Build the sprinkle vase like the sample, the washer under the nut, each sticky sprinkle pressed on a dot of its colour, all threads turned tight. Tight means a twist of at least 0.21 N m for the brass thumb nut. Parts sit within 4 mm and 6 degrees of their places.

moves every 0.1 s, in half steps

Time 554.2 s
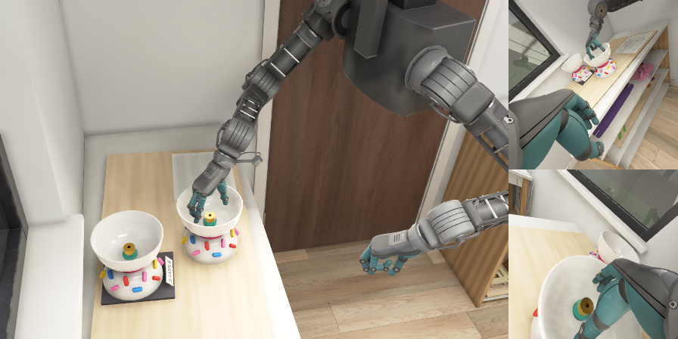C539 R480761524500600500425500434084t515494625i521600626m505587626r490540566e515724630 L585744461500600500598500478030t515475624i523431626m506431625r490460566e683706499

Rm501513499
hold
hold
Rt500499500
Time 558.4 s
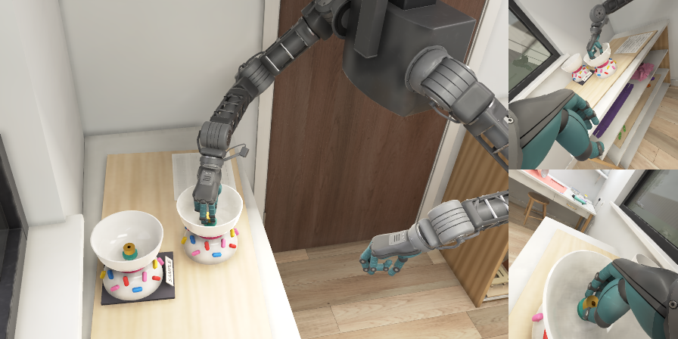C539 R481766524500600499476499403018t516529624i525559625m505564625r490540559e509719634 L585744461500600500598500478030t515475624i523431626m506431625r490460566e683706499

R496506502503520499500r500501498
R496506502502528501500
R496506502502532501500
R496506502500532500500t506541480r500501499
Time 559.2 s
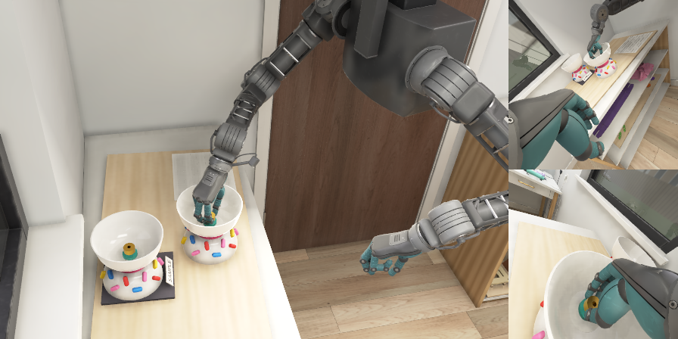C539 R481766523500600500440500420017t512529624i525558625m505565626r490542557e514724632 L585744461500600500598500478030t515475624i523431626m506431625r490460566e683706499

R497506505502526501500
R497508505500518500500
R499508504500514500500
R499508504501514498500t512541480m501477489
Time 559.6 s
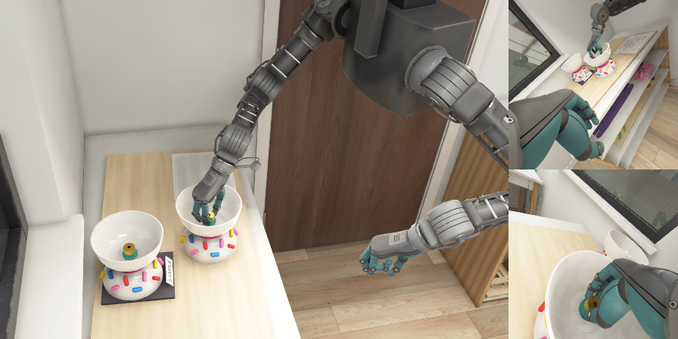C539 R480766523500600500429500429017t511529624i525557625m505565626r490543556e516725630 L585744461500600500598500478030t515475624i523431626m506431625r490460566e683706499

R499508504503512499500
R499508504503512499500
R501508503501512498500
R501508503500512500500t513541479
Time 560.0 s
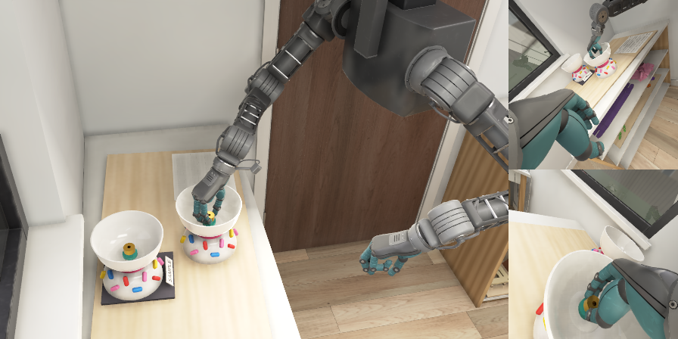C539 R480766523500600500424500434017t511529624i526557625m512565625r490543556e517726629 L585744461500600500598500478030t515475624i523431626m506431625r490460566e683706499

R501508503500512500500
R501508503501512498500t515542479m493476488
R501508503501512498500
R499508504500516500500
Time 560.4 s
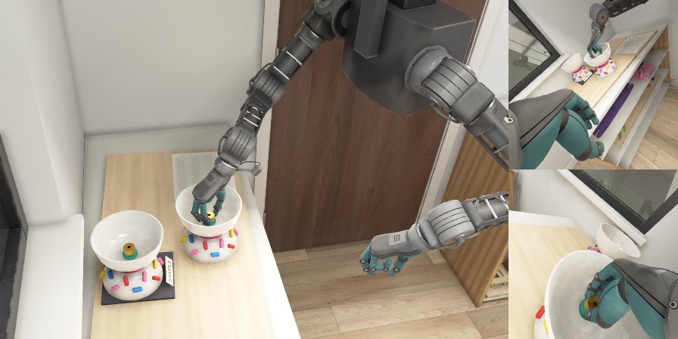C539 R480766523500600500419500441017t512529624i525557625m506566626r490543556e519726627 L585744461500600500598500478030t515475624i523431626m506431625r490460566e683706499

R499508504503524499500t515541478
R501500503500500500500
hold
Rt512541479i495483492m501476489
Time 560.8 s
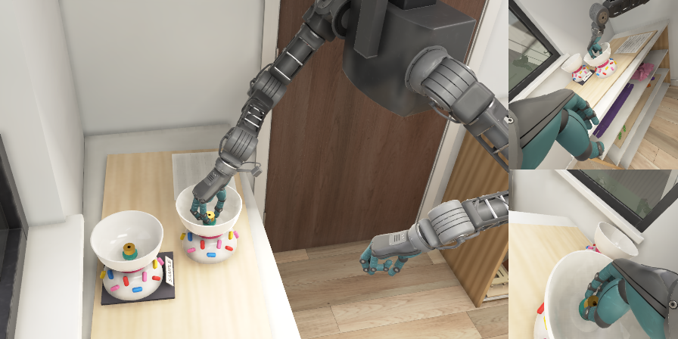C539 R480766523500600499418500443016t517530624i525558625m504565625r490543556e519727627 L585744461500600500598500478030t515475624i523431626m506431625r490460566e683706499

R501500498
Rt507540479i495481491m502478489
hold
Rt504540480i498481492m502480490
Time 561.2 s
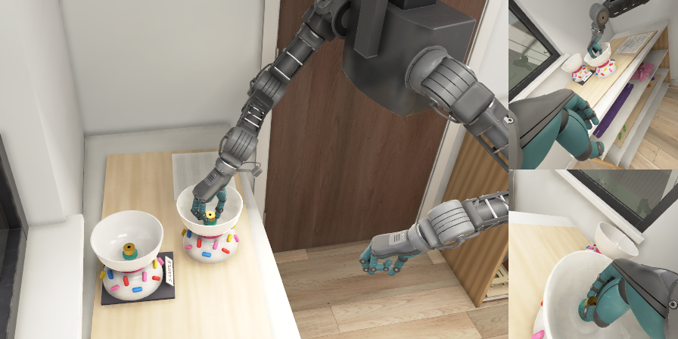C539 R480766523500600499418500443016t521530624i521560625m504562625r490543556e519727627 L585744461500600500598500478030t515475624i523431626m506431625r490460566e683706499

hold
Rt502537484i501482493m501482491
Rt501517494i500492497m503491496
R497496501t501499500i499501500m502500500
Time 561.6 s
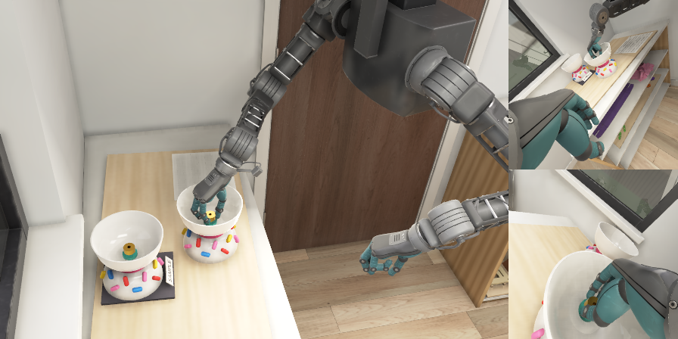C539 R480766523500600499418500443016t521530624i522560625m502562625r490543556e519727627 L585744461500600500598500478030t515475624i523431626m506431625r490460566e683706499

Rt500497500i498503500m501503500
R500496500500500500500t500496500i499504500m500504500
R500496500t498489500i499514500m501513500r500499503
Rt496490500i501513500m502511500r500498506
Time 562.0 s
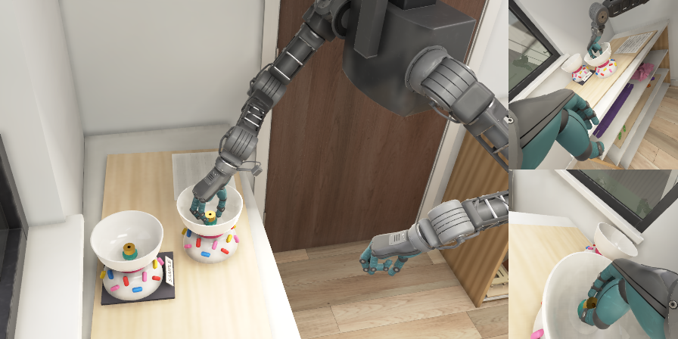C539 R480765523500600499418500443029t521523624i520567625m503568625r490542557e519726627 L585744461500600500598500478030t515475624i523431626m506431625r490460566e683706499

Rt495494500i502508500m502507500r500498506
Rt496499500i503502500r500499506
Rt498499500i502502500m501502500
R500492500t499494500i501507500m501507500r500500503
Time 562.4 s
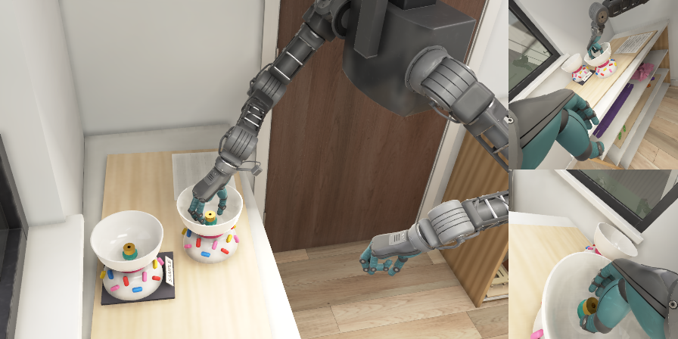C539 R480765523500600499418500443043t516517624i523575625m505576625r490540564e519726627 L585744461500600500598500478030t515475624i523431626m506431625r490460566e683706499

R500480500m501506500
R500460500i501504500
R500444500
R500434500
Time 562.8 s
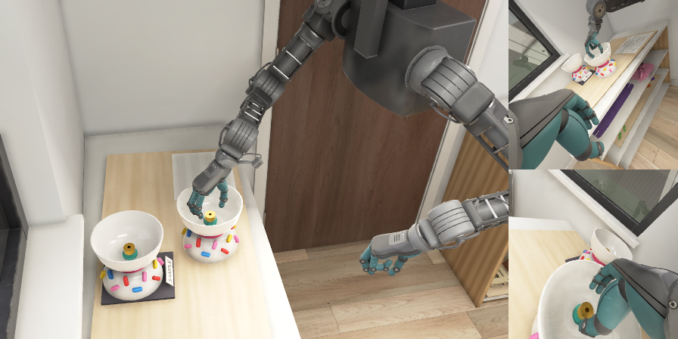C539 R480757523500600499418500443055t515512624i524581625m506582625r490540566e518725627 L585744461500600500598500478030t515475624i523431626m506431625r490460566e683706499

R500434500
R498438503
R496444509e481482499
R485442529
